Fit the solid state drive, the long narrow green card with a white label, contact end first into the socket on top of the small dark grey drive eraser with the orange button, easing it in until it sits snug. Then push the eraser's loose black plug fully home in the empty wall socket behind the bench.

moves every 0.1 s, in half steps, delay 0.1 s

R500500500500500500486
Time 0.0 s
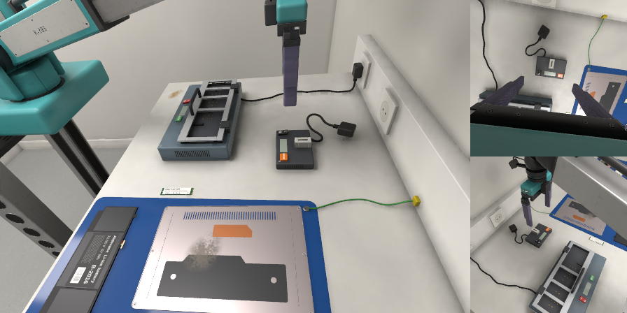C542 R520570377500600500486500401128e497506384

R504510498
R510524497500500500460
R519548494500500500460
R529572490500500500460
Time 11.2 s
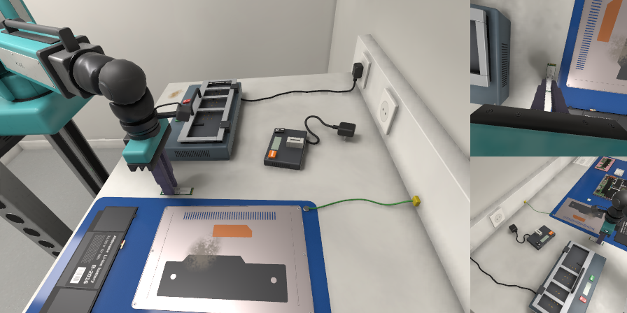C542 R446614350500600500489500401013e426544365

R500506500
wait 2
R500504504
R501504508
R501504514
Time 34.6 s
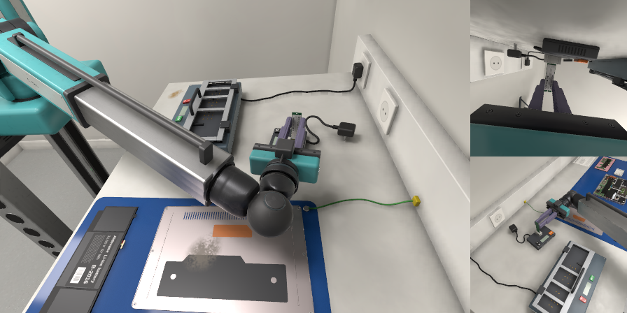C542 R524592375533506594406500533019e482583324

R500510500
R500510500502500500500
R500510498
R498508496504500498500
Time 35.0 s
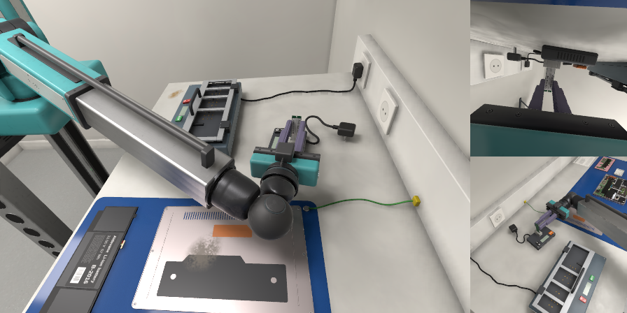C542 R525594375533505594406500533019e482585324

R498506496506500497500
R498506496506500499500
R500504498504500498497
R500502498
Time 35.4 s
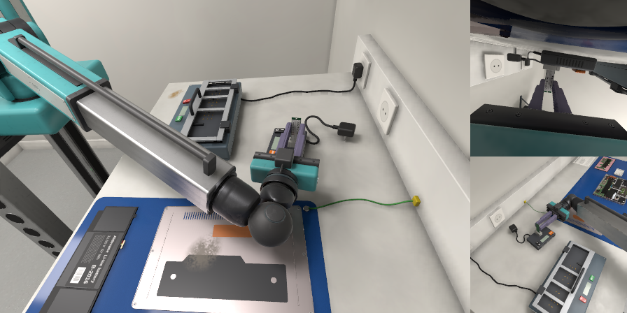C542 R524596374533501594406500533020e482589323

hold
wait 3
R500500500500500500508
hold
hold
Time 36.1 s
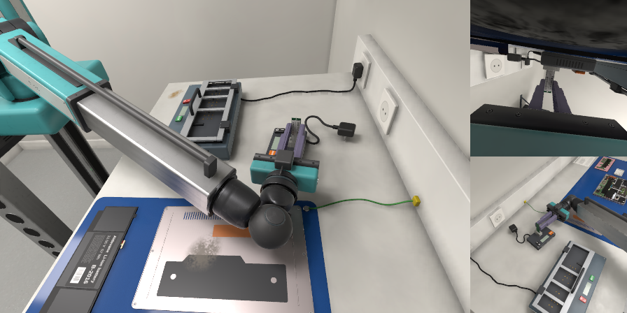C542 R524596374533500594406500533019e482590323

hold
R500500500
hold
R502496504
R505488512
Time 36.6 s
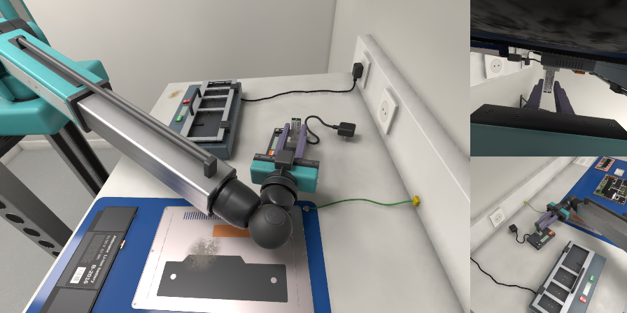C542 R524596374533500594406500533027e482590323

R505486514500500502487
hold
R500498502500500500500
hold
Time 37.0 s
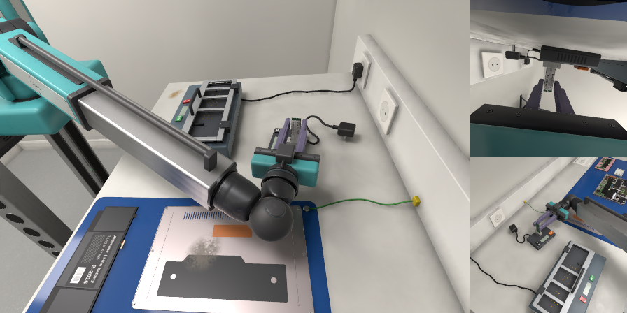C542 R525594376533500594406500533027e482588325

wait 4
R500500500500500500490
R500502500
R500506500
R500512500
